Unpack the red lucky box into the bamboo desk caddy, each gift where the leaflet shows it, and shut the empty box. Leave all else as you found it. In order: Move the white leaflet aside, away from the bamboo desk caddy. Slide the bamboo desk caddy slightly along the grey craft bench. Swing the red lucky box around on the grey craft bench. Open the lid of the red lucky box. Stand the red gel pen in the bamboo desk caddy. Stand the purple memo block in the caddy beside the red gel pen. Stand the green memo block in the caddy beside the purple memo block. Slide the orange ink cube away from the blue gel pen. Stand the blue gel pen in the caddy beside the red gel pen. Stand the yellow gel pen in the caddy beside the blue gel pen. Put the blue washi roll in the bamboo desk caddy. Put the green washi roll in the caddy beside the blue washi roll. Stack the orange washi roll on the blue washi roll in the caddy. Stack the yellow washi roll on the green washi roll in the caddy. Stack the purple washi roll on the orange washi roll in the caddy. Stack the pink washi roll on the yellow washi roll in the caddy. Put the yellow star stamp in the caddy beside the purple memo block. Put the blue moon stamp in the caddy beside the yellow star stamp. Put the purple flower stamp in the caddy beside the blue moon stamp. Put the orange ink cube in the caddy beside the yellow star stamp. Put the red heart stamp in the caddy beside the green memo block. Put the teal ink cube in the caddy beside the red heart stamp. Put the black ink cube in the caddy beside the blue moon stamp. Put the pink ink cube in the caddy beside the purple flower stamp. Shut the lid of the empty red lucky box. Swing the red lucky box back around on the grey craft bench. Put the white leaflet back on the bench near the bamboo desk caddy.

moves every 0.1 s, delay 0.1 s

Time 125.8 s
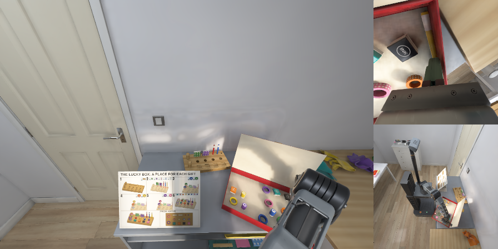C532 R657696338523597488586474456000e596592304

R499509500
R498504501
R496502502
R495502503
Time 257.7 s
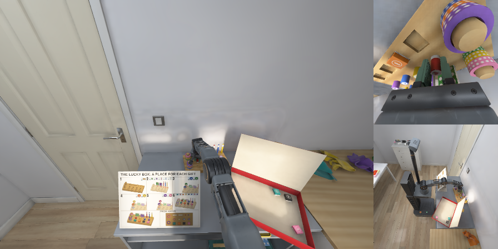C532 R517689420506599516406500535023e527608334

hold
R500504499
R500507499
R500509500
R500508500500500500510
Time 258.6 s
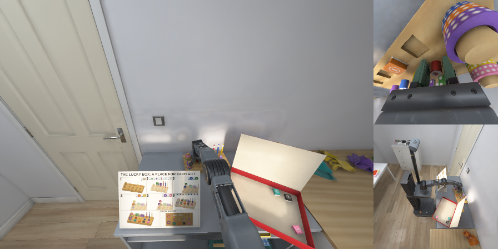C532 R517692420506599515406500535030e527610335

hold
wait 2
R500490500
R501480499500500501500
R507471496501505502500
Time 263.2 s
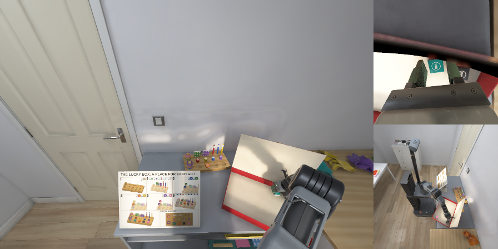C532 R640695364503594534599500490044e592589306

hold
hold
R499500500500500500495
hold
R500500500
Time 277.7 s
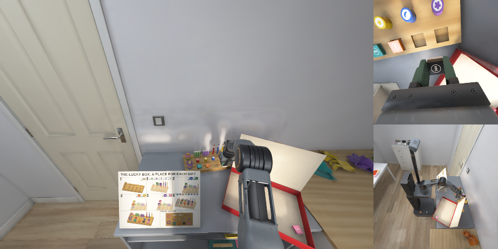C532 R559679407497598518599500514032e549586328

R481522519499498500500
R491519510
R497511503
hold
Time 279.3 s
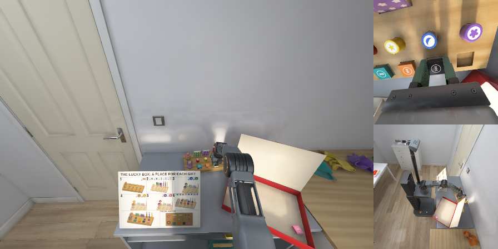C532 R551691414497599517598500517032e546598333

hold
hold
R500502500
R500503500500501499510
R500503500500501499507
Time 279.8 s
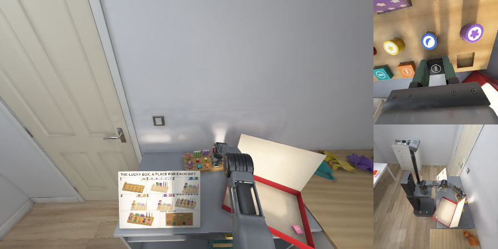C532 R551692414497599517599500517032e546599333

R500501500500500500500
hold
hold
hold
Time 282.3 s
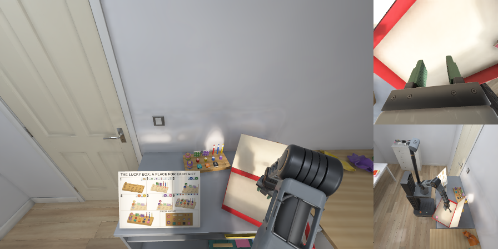C532 R611680349516598514558502418044e571564302

R538500454499521501500
R537500453499522501500
R536502452498522501500
R532506455498521502500
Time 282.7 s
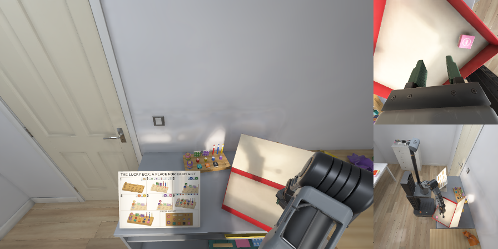C532 R627680329518598508529502404044e578563293

R527510461498518502500
R518514474498512501500
R510516486499507500500
R504511495
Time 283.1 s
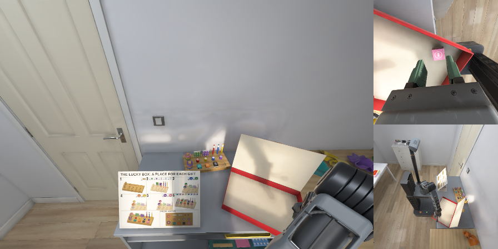C532 R637686314517599501506500400044e587567288

hold
hold
hold
R499507500
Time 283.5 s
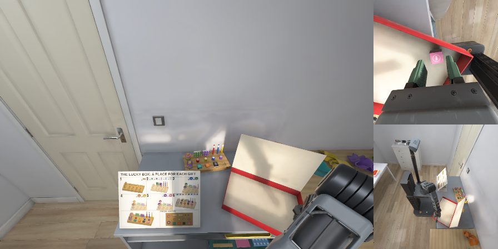C532 R637686314517599501505500400044e588567288

R498515500
R499519500
R500519500
R500516500
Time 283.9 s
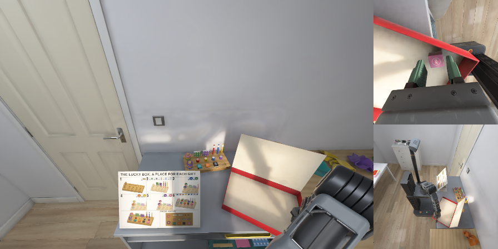C532 R637693314517599501506500400044e590570289

R499511500
R499506500
hold
hold
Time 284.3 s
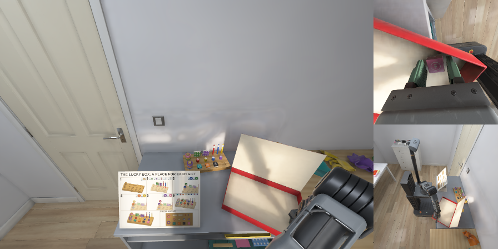C532 R636697314517599501506500400044e592574291

R500499500500500500495
hold
hold
R500500500500500500495
hold
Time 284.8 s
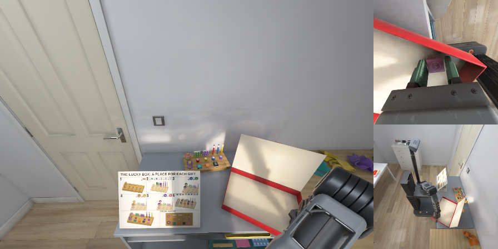C532 R636697314517599501506500400035e592574291

R500500500500500500495
hold
R500500500500500500495
hold
R500500500500500500495
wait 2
R500490500
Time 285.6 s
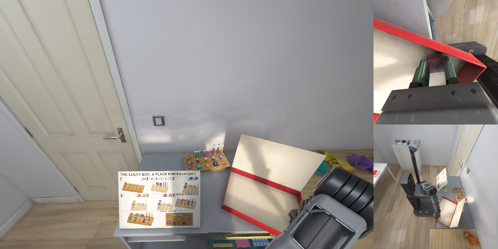C532 R636697314517599501506500400032e592574291

R500479500
R500468500
R499463501
R495466507501500499500
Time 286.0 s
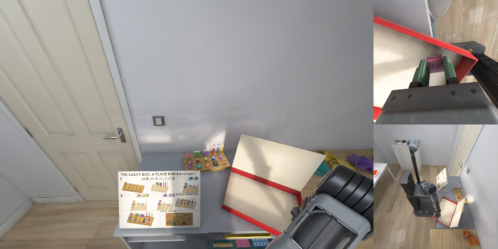C532 R636687314517598501506500400032e587566287

R489474515502500497500
R481483529503499496500
R473490540504498496500
R468495546505497496500
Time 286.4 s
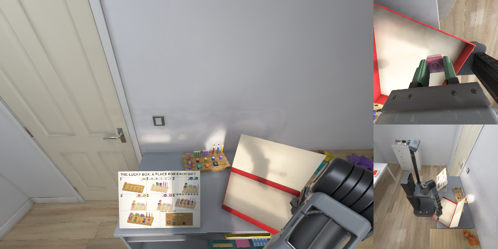C532 R632677321521598504506503400032e580561288

R466498548506496497500
R465498549505494498500
R464497548504494499500
R463497548504494499500
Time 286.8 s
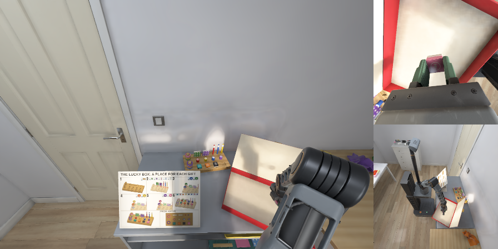C532 R616675344526596513514510401032e569560298

R462497547504494500500
R462496546503493500500
R461496545502494500500
R461496546501494500500
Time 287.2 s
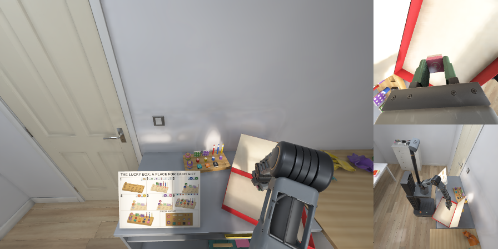C532 R601674361525595519521514403032e563561303

R462497545500495500500
R463498546500496500500
R463499546499497500500
R465501547498499501500
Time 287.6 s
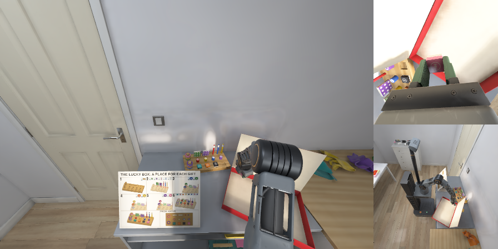C532 R585672381524595521528514405032e555566312

R469503549497501501500
R475508550496503502500
R480513548494505503500
R487521540493507504500
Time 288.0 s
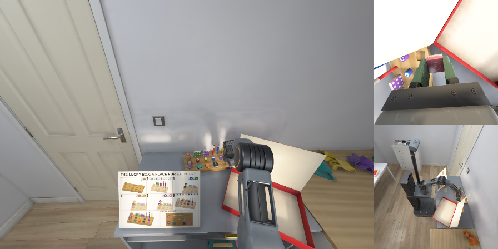C532 R571674401523596516527509404032e549579324

R494528530493507505500
R498528517495505504500
R501523507498503502500
R501512502
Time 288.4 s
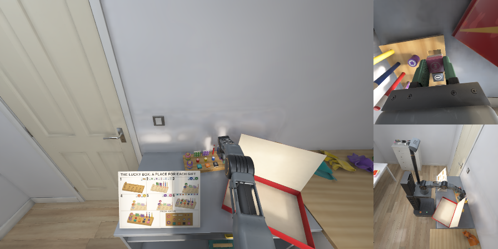C532 R567685415517598503517500401032e549607334

R501504501
hold
hold
R500503499
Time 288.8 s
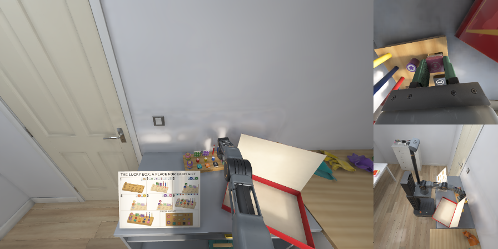C532 R567687415517598503517500401032e549608335

R500506499
R500507500
R500505500
R500504500
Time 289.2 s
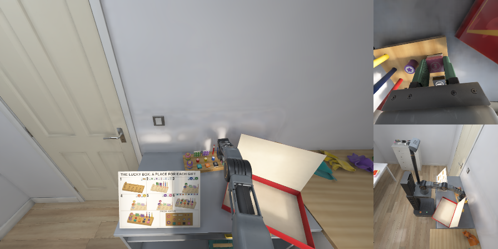C532 R567690415517598503517500401032e549610335

R500503500
hold
hold
R500500500
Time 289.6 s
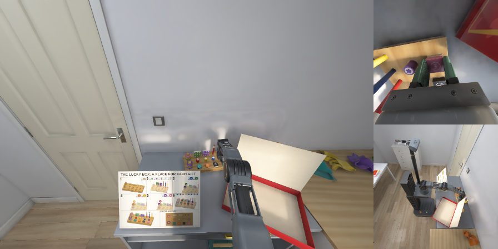C532 R567690415518598503517500401032e549610335

R499498500
hold
hold
R500501500
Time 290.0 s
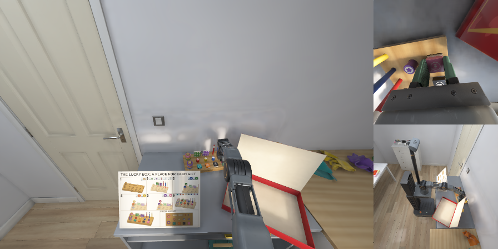C532 R567690415517598503517500401032e549609335

hold
R500502500
R500503500
R500503500
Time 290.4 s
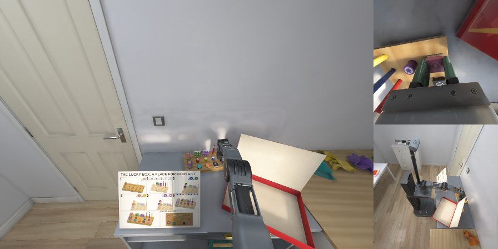C532 R567690415517598503517500401032e549610335

hold
hold
R500502500
R500504500500500500510
R500503500500500500507
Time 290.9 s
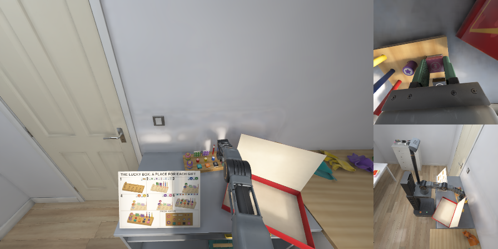C532 R567691415517598503517500401032e549611335

hold
hold
hold
hold
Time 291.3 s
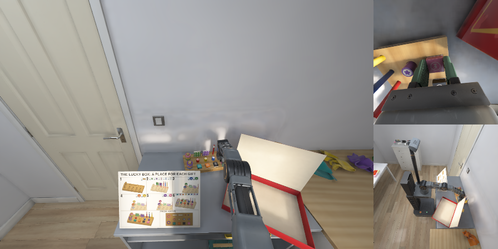C532 R567692415517598503517500401039e549611335

hold
hold
R500490500
R500479500
R499465500502498499500
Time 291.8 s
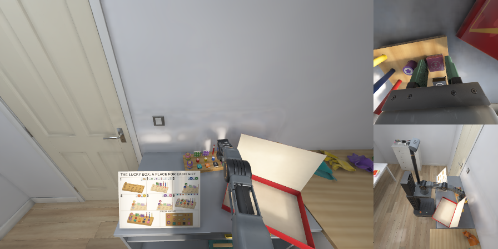C532 R567689415517598503517500401039e549610335

R498456500504496498500
R497446497506492497500
R498442493507489496525
R500440488508487496500
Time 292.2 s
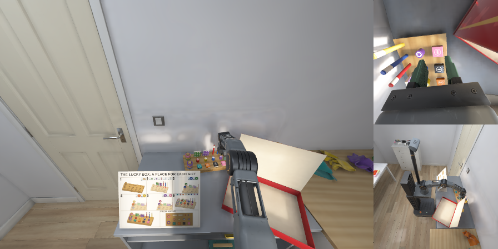C532 R566666414521597514528508404039e547587328

R502442483508486496500
R507445478507485495500
R513447474506485495500
R522452472505485496500
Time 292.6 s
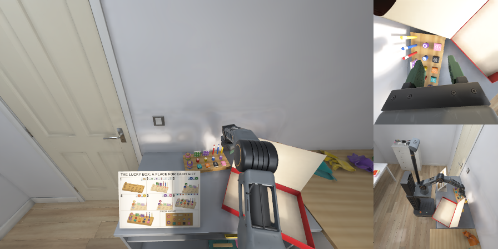C532 R569642405522593530549516414060e547564312

R529456473503485496500
R536460475501485495500
R542462478500486495500
R546465483499486495500
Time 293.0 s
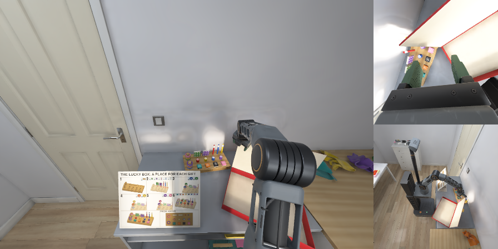C532 R581626395521590537566515426064e549555300

R549467488498487496500
R551469494498488496500
R553471498497488496500
R555475502496488496500
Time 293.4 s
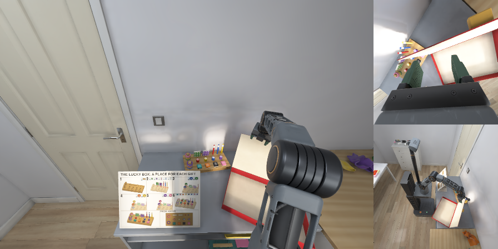C532 R605610391519590539581509442064e558555296

R555480505496489496500
R551491506496491496500
R544501506496493497500
R529510505497496498500
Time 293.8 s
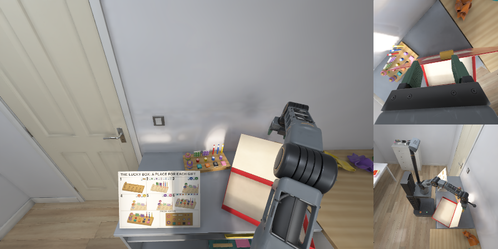C532 R627605393517592536589501454064e571567305

R516515504499498499500
R505510502
R501504501
R500501500
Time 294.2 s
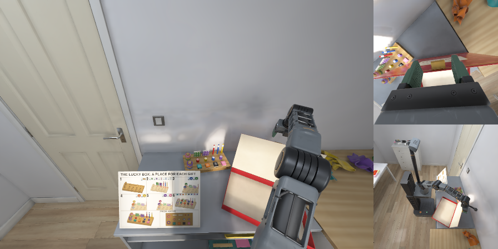C532 R631609394517592535590500455064e574570307

hold
R500501500
R502508503498500501500
R503517505497500501500
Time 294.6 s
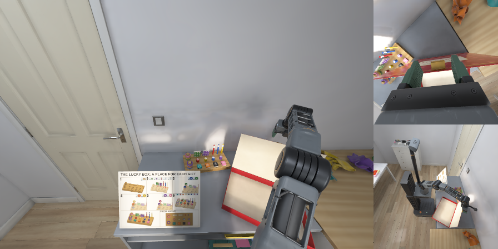C532 R631610394517592535589500455064e574570307

R503525506
R502526503500500500497
R501521501500500500500
R501515501
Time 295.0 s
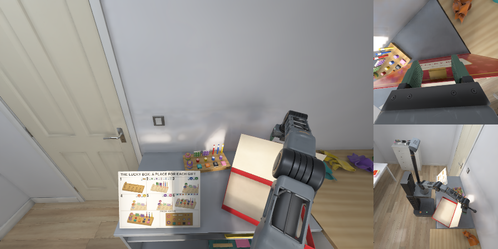C532 R632620396516593533589500455063e576574310

R500508501500500500497
hold
R500499500500500500497
hold
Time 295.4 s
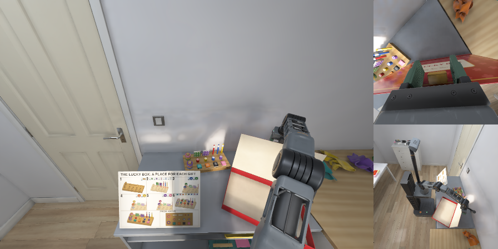C532 R633623396516593533589500455055e576575310

R500500500500500500497
hold
R500499500500500500497
R500500500
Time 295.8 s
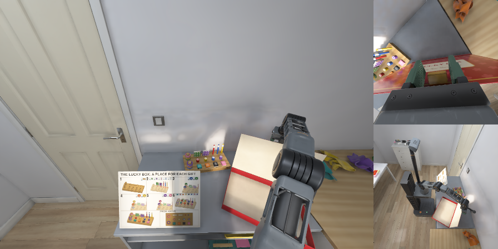C532 R633623396516593533589500455049e576575310

R500500500500500500497
R500500500
R500500500500500500497
hold
